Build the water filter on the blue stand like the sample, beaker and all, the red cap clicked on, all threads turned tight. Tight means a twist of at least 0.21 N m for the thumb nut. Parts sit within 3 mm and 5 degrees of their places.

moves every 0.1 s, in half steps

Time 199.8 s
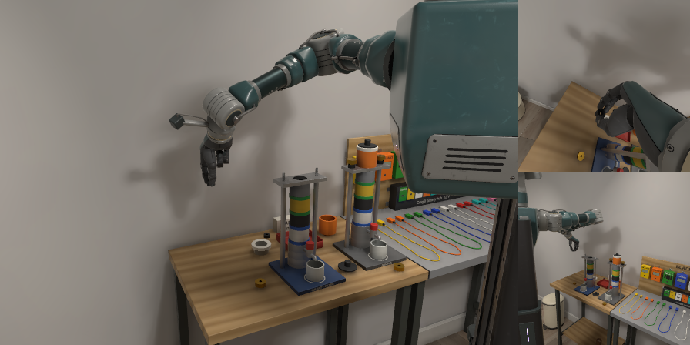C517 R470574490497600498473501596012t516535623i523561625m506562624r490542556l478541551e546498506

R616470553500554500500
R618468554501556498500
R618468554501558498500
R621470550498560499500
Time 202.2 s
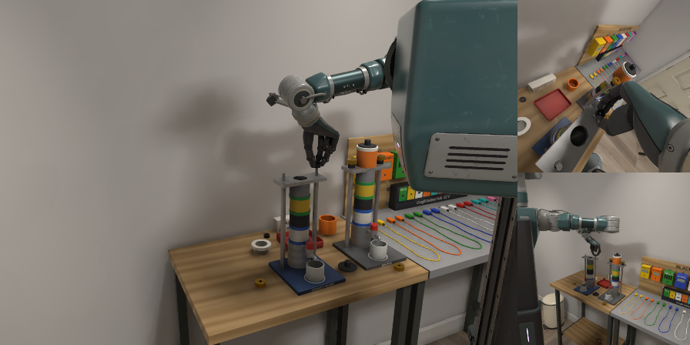C517 R537570509496600502575502566012t516534623i524561625m506562624r490543556l478542551e599507503

R501516498
R501520498
R500520497
R501520496
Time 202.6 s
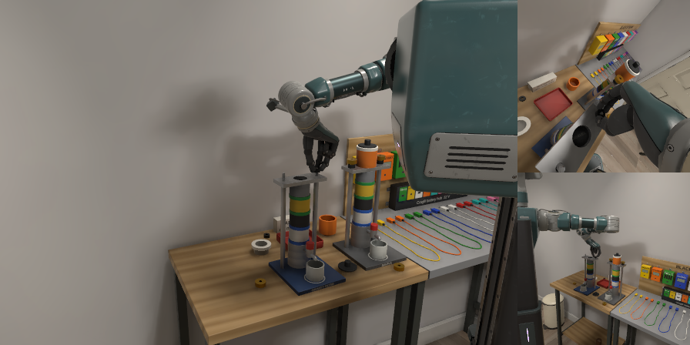C517 R537573509496600502575501566012t516534623i524561625m506562624r490543556l478542551e598506504

R501516496
R501510498
hold
hold
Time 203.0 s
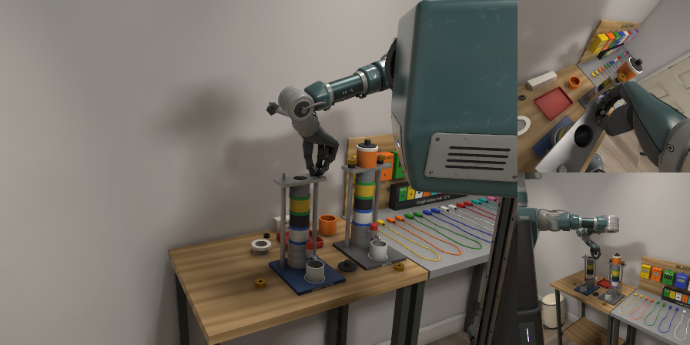C517 R537575509496600502575501566012t515534623i524561625m506562624r490543556l478542551e597506504

hold
Rt501508498i499496499m500496499
R500500497t501500500i500500501m500499500
Rt500499500i500501500m500501500
R500500497t500499500i500501500m500502500
Rt500498500i500502499m500503500
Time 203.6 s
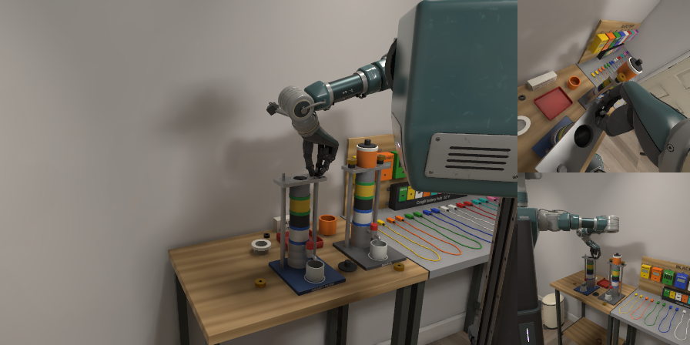C517 R537576509496600502575502566015t516532624i524562625m506563624r490543556l478542551e597506504

Rt500498500i500503500m500503500
Rt499492500i500508500m500507500r500498504l500499503
Rt499490500i500506500r500499504
Rt499490500r500498507l501498506
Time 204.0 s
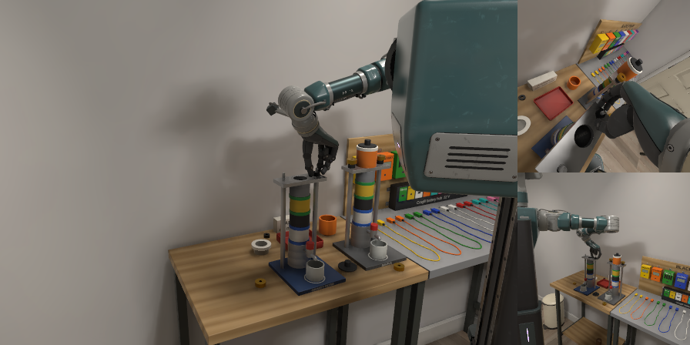C517 R537576509496600502575502566028t515526624i524569625m506569625r490542559l478541553e597506504

Rt500493500
Rt500498501m500500501r500500503l500500503
Rt500502501r500500502l500500502
Rr500500502l500500502
Rt500503500i500501500
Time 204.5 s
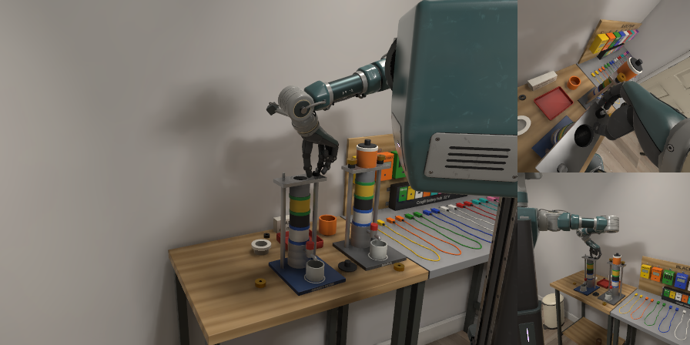C517 R537575509496600502575502566034t515521625i524570625m506570626r490541564l478540558e597506504

R503494500r500500502
R504482501t500503500r500499501
R508466503t500501500
R515452507
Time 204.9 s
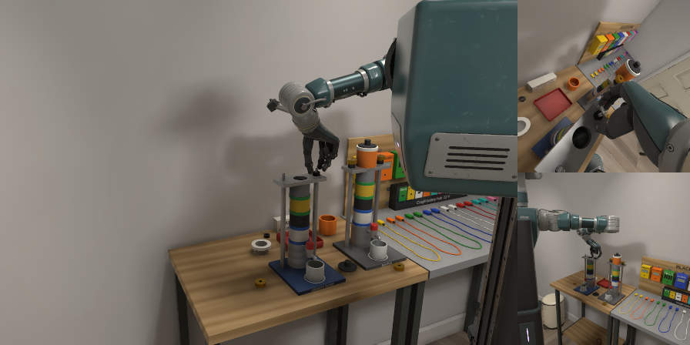C517 R538572510496600502575502566031t515524625i524570625m506570626r490540566l478539559e599506503

R516452512500498500500t500499500
R510460520500494500500
R493480535500484500500e507486498
R472504552500472500500e496484502
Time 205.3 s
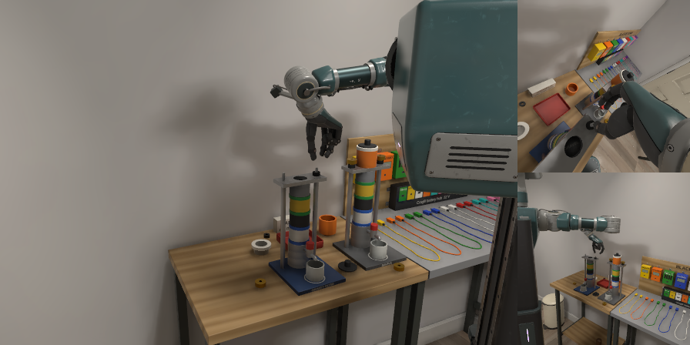C517 R539564514496600502572502570032t515523625i524571625m506570626r490540566l478539559e604506501

R450530567501460498500e478490508
R433548579502452501500
R428560581500444500500
R431564578500440500500
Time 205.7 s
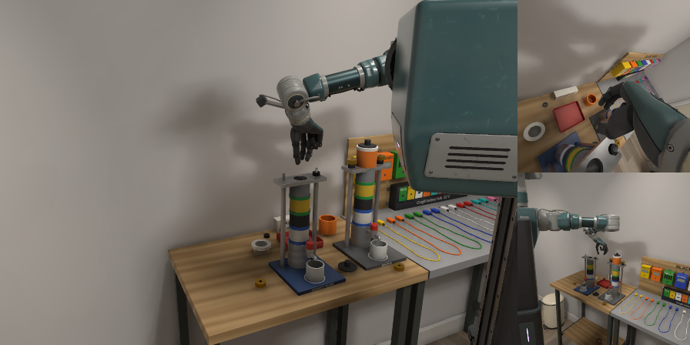C517 R527573530496600501546501589032t515523625i524571625m506570626r490540566l478539559e598504504

R441564565502438501500
R451560556502436501500
R464558543502436501500
R474554533502436501500
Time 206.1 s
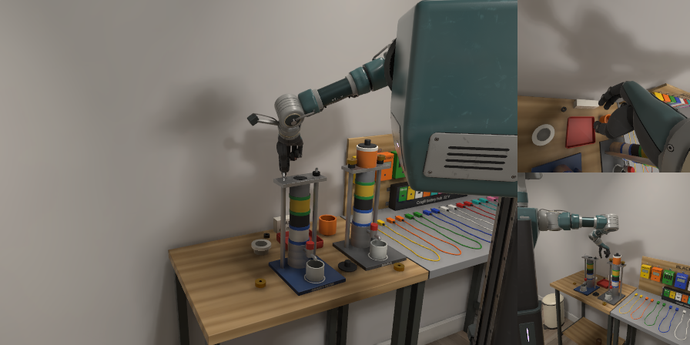C517 R516585542497600500504501600032t515523625i524571625m506570626r490540566l478539559e593504505

R483554525500438503500
R490552520499438502500
R490556515500438500500
R490562513502438501500
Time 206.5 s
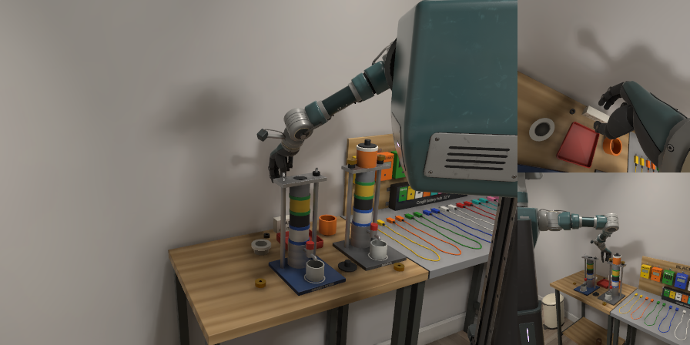C517 R513596547497600499462500593032t515523625i524571625m506570626r490540566l478539559e593504505

R489566511502440501500
R488568509500446500500
R488570506500454500500
R488570503500460500500
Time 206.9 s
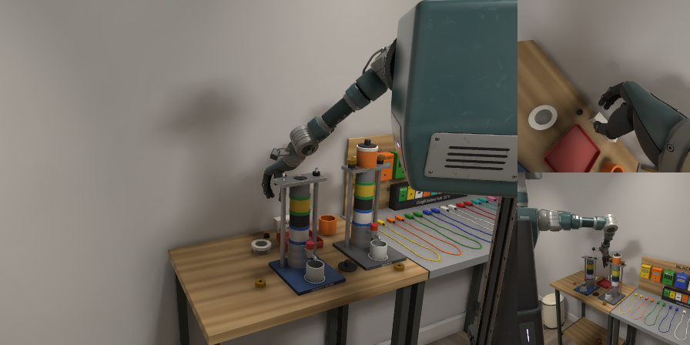C517 R510610549498600499431499572032t515523625i524571625m506570626r490540566l478539559e586507507

R488566503502466501500
R488564503502472501500
R485564503502480501500
R478562508500490500500
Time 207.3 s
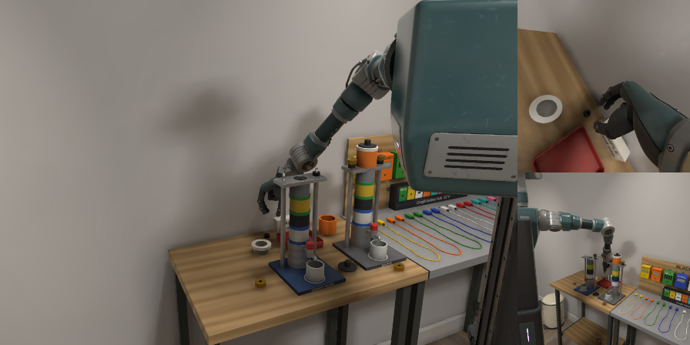C517 R507623551497600499417498556032t515523625i524571625m506570626r490540566l478539559e574514508

R481558508
R481546508
R490540503
R494534501502500501500
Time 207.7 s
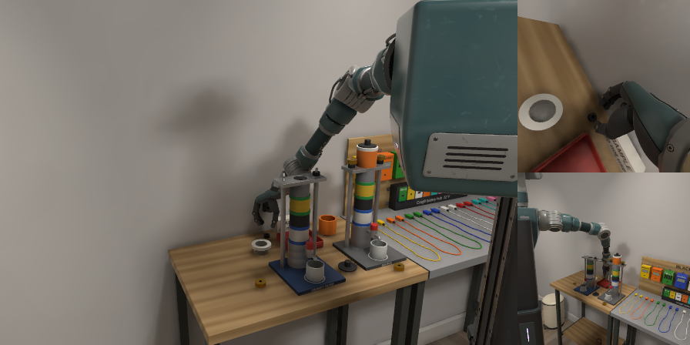C517 R503634553498600498417499555032t515523625i524571625m506570626r490540566l478539559e563522507

R501524498
R502510497
hold
hold
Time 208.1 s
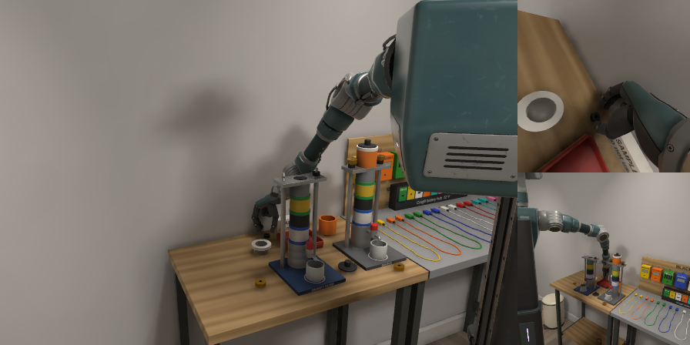C517 R503638553497600499417499555032t515523625i524571625m506570626r490540566l478539559e562525506

hold
hold
R502498494
R503498492
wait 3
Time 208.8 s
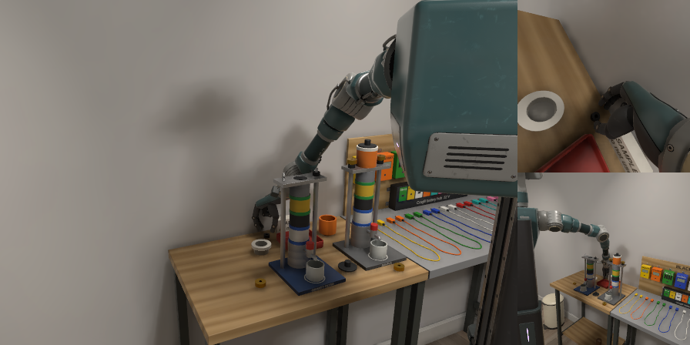C517 R503637553497600499417499556032t515523625i524571625m506570626r490540566l478539559e562525506

R502510494t500501500i500499501m500499500
R503522492
R503528492i500499500
R502522494500500500500
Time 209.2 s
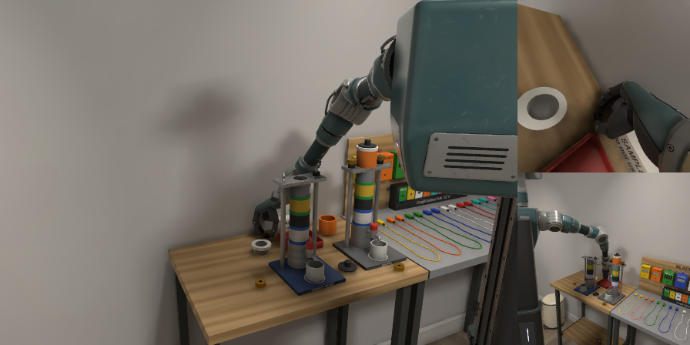C517 R503642552497600498417499556030t515524624i524569626m506569626r490540566l478539559e561529505

hold
R502502497
hold
hold
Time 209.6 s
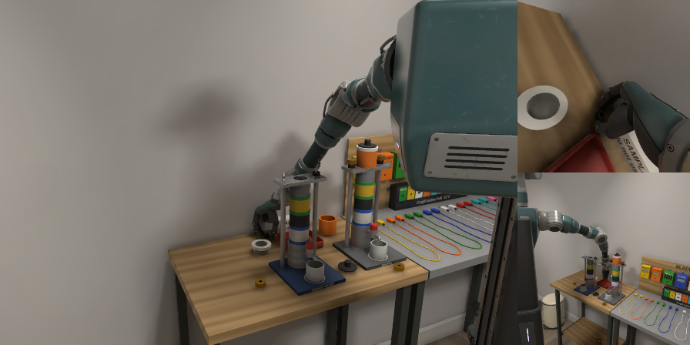C517 R503643553497600498417499556030t515524625i524569625m506569625r490540566l478539559e559530504

Rt500503500i500498500m500497500
Rt500505500i500495500m500495500
Rm500495500
Rt500506500i500495500m500495500
Rt500506500i500495500m500496500
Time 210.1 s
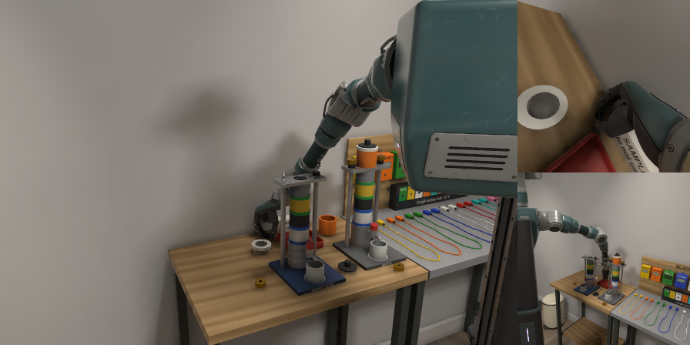C517 R503643552498600498417499556022t515527625i524564625m506564625r490540566l478539559e559530504

Rt500506500
Rt500507498m500497499
Rt501515495i499494498m499493497r500501498l500500498
R501498496t502520493i498491497m499490496r500500497
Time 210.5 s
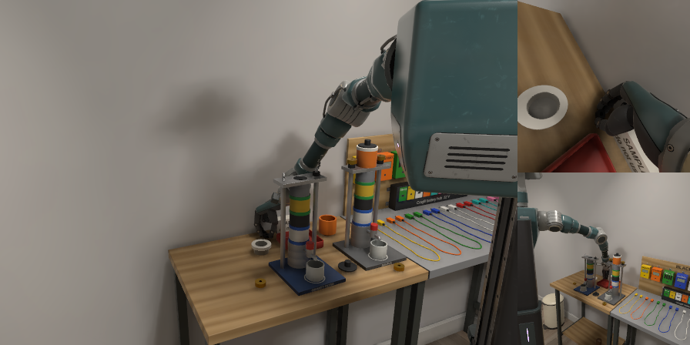C517 R503643553498600498417499556014t515532624i524561625m506561625r490540566l478540559e559530504

R504488495i498491497l501501497
R505476494t501518494i498490497m500490496r500500497
R506460492r500500497l501501498
R507452491l500500498
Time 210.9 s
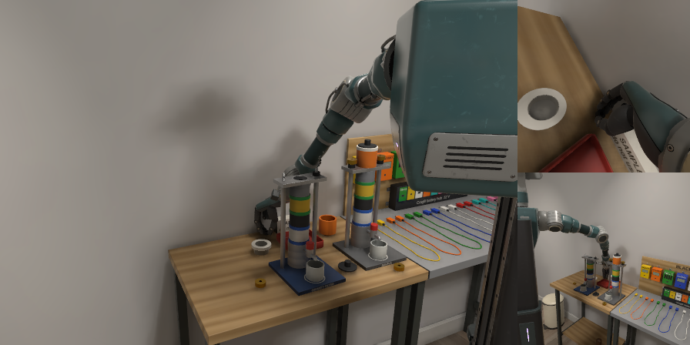C517 R503639552498600498417499555012t516533624i523560625m506559625r490540562l479541556e562526505

R513446490t500516495i499492497m500492497r500500497l500500498
R514442488t499515495m500493497l500500498
R516438487t499513496i499493497m500494497r500501497l500501498
R514436486t499511497i499495498m500495498l500501498
